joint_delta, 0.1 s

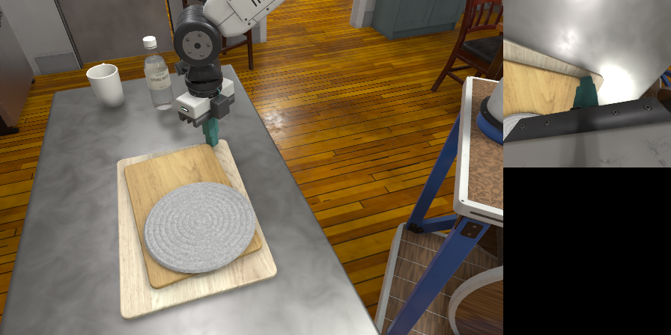R joints -31 43 83 0 54 43, 832 324 864, 0 0 -100, -21 -98 0, 0. Camera 499 794 1320, 33 -65 -69, -90 -44 -2

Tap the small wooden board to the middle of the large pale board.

R498503494501502501500
